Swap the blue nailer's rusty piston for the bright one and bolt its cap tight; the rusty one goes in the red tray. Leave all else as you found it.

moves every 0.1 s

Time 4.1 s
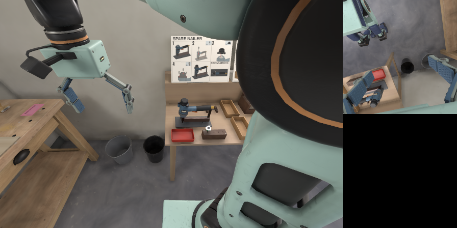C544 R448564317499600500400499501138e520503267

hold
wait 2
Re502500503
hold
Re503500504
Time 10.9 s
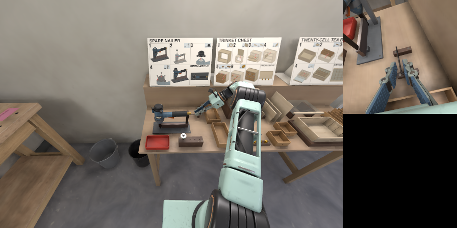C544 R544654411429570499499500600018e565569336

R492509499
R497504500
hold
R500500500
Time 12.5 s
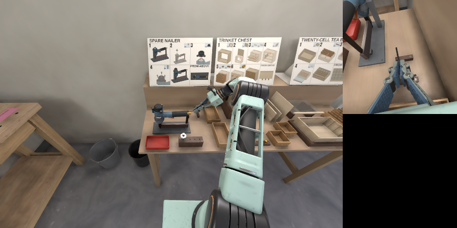C544 R541645410429571500487488598003e564563335

R493450495531468500500
R493450495535464501500
R492449495537462501500
R491450494537462501500
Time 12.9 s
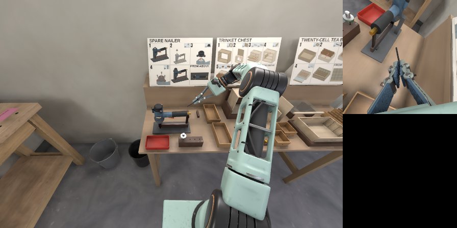C544 R538626409430571500447448567003e564549328

R485454489537462501500
R479460484537462501500
R471466477537462501500
R463471471537462501500
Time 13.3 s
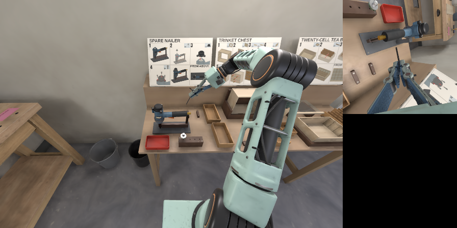C544 R527606400429571500430430484003e563535318

R458475467537462501500
R456478465537462500500
R454480464537462500500
R454481464536462501500
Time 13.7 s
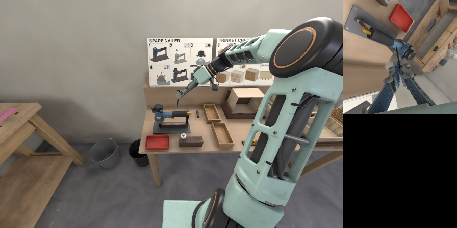C544 R510598387430571500454455424003e558520303

R456486470531467501500
R458493477526473501500
R460501484519480500500
R464506490514485500500
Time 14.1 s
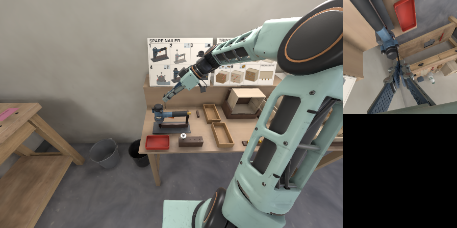C544 R489595376430571499493493400003e553514295

R474507495509490501500
R484505497506495501500
R493502498503498500500
hold
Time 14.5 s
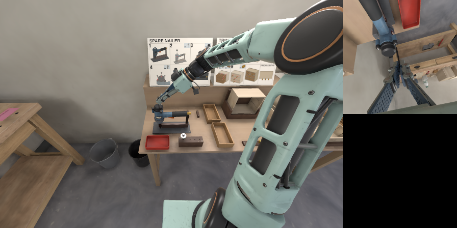C544 R483597374430571500501500400003e552514296

hold
hold
R504499500
R507499500
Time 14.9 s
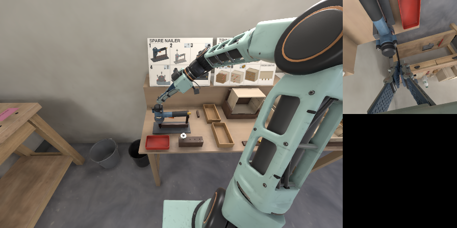C544 R484597374430571500501500400003e552514295

R506501500
R503504500
R500504500
R500503500
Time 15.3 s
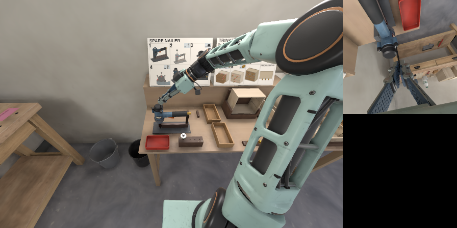C544 R485598374430571499501500400003e553514295

R500504500
R500505500
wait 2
R500501500
hold
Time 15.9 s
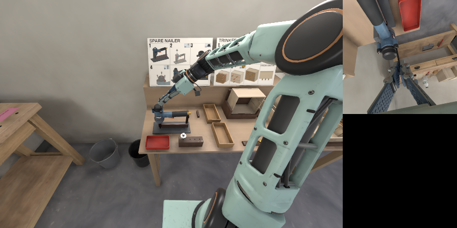C544 R485599374430571499501500400003e553514296

hold
R500501500500500500522
hold
hold
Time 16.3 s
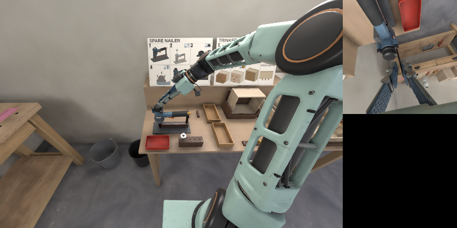C544 R485599374430571499501500400019e553514296

hold
hold
hold
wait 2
R505495500
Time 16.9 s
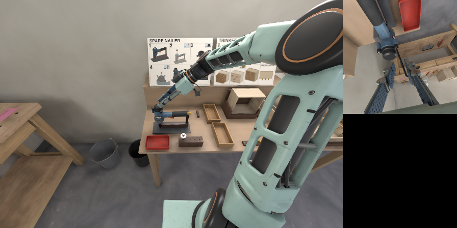C544 R485599374430571499501500400028e553514296

R512488500500501500500
R518479500499504499500
R520472501496510496500
R513470501491524491500
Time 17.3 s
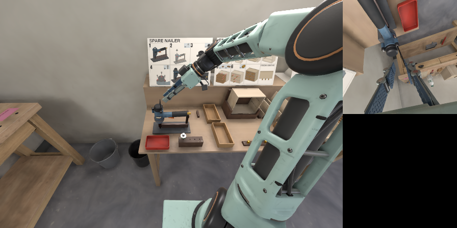C544 R492591374432573503494498400028e551511290

R503473500487536487500
R494482497486541485500
R491493497486539485500
R490499497486538486500
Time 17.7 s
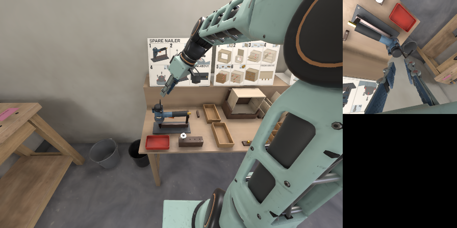C544 R491583374458589520435486426028e537504275

R489500497487538487500
R489499496488537487500
R489500496487537486500
R489500497487537486500
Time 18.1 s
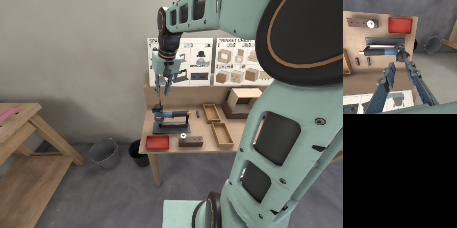C544 R486583372488598517404493474028e532505279

R491500498490530489500
R495500498494520493500
R499500499497509497500
hold
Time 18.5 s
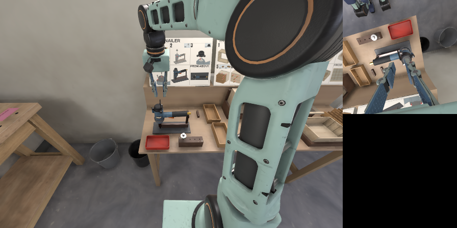C544 R484583371500600510400500498028e528508288

hold
hold
hold
R499508497501500502488
R498516494501500503500
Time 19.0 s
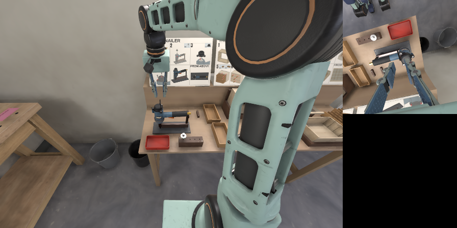C544 R483584371499599510400499498027e529508288

R498519496
R498519500
R499515502
R500509501
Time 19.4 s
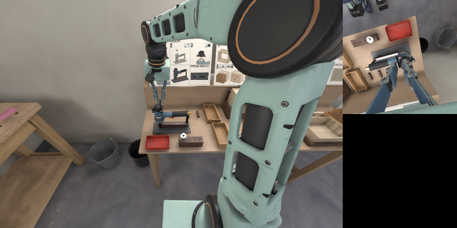C544 R483592370498599510400498498016e529508288

R500504500
hold
hold
R500500500501500500484
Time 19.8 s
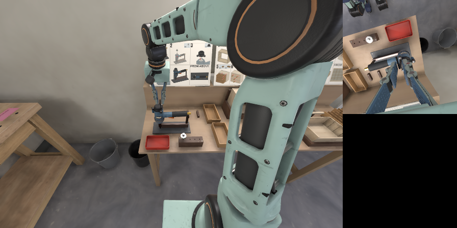C544 R483593370498599511400498498016e529508288

hold
hold
hold
hold
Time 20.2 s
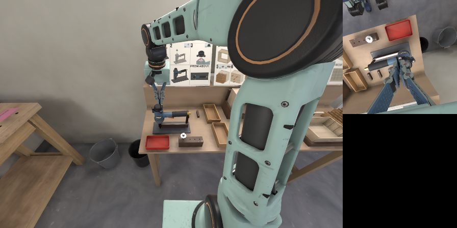C544 R483593370498599511400498498003e529508288

R500500500
hold
hold
R499500505493500499500
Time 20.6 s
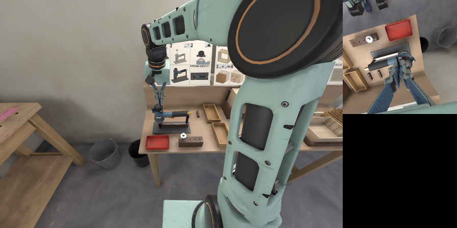C544 R483593370498599511400498498003e529508288

R498500508488496498500
R500502507490477498500
R501501502497456499500
R502501500501445501500e512503505
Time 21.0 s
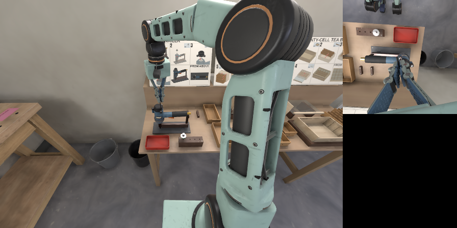C544 R483593373500600500406500466003e529513298

R502501501500443501500
R501501502499444500500
R500501502499443500500
R500501502499443500500
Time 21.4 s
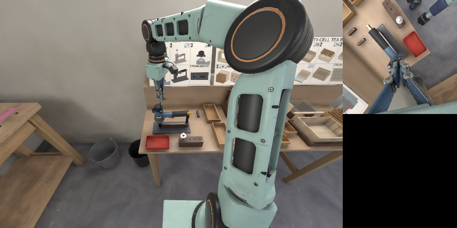C544 R484593373501600500473501404003e534514301

R500501502499443501500
R499501502499444501500e514507512
R499501502499443501500
R498501502498443501500
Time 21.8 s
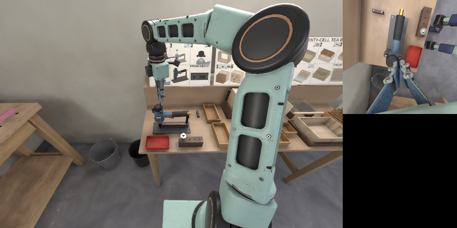C544 R484593375500600501555501416003e539517305

R498501501498444501500
R497501500498445501500
R497501500499445501500
R497501499498444501500e512514515
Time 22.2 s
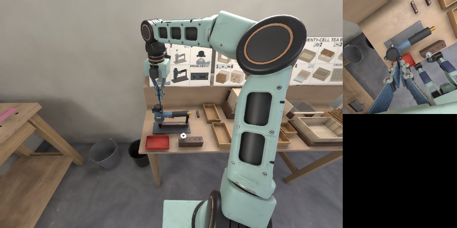C544 R483593375500600501597500475003e543521310

R498501499498448500500
R499497499499470500500
R500494499499498500500
R501492499499527500500
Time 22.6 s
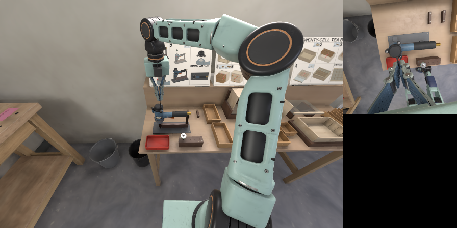C544 R482591375500600500599500513003e545524313

R502495500500549500500
R502498500501558500500
R503499499501558500500
R503499498500558500500e491491489
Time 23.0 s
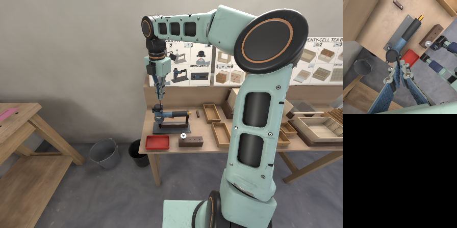C544 R483590375500600500582500442003e541519307

R502499498500558500500
R501499498500559499500
R500499497500559499500
R500500497501559499500
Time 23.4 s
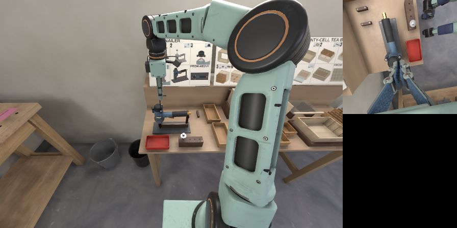C544 R484590374500600500508500400003e536515303

R500499497501559500500
R499499498501559500500e493496493
R499499498500560500500
R498500498500559500500
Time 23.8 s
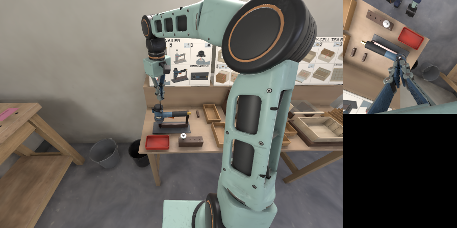C544 R483590373500600500421500439003e532513299

R497499498500559500500
R497500499500559500500
R498499501500558500500
R498499501500558499500
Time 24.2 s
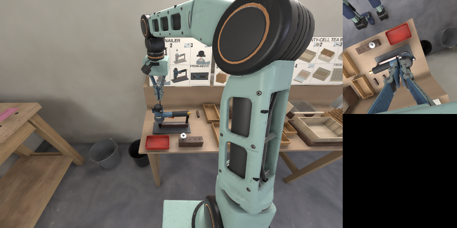C544 R482590372500600500402500522003e528512297

R498499501500559499500
R497500501501560500500
R498499502501559500500
R499499502501559500500
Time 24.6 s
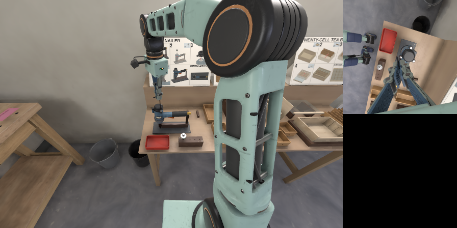C544 R481589373500600500456500590003e524512296

R499499503500558499500
R500500503500558499500e495501501
R500500503500556500500
R501500501501534500500
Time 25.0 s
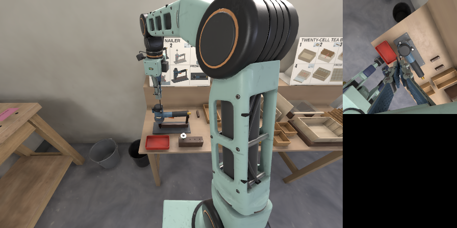C544 R481589374499600500535500594003e521512296

R500499500500512500500
R500500500500502500500
hold
R500500500
hold
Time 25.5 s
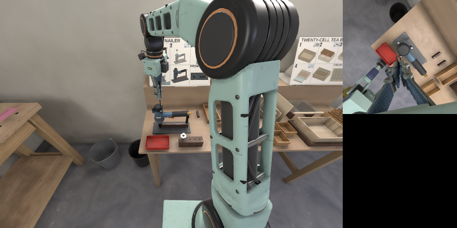C544 R481589374500600500539500592003e521512296

hold
R500504501
R500507501
R500507501
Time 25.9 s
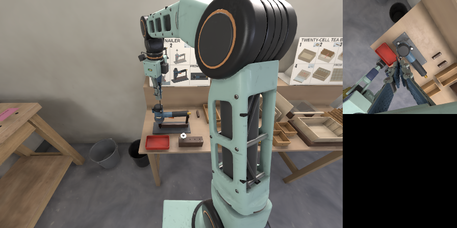C544 R481591375500600500539500592003e521512296

R500504500
R500504500
R500505500
R500504500
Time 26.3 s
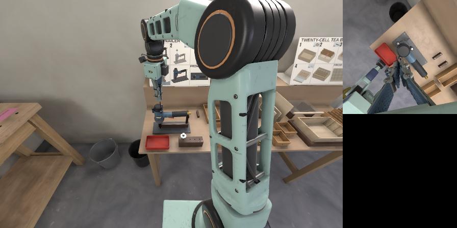C544 R481593375500600500539500592003e520512296

hold
hold
R499501499500476500500
R499501498500451500500
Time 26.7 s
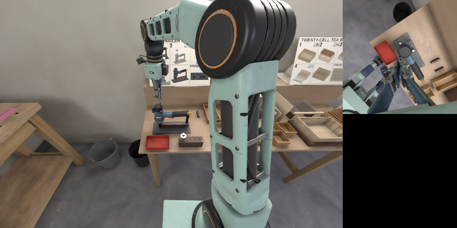C544 R481593374500600500515500599003e521512296

R500501498499441500500
R501501498499441501500
R501501498499441501500
R501501498500440501500e511501503
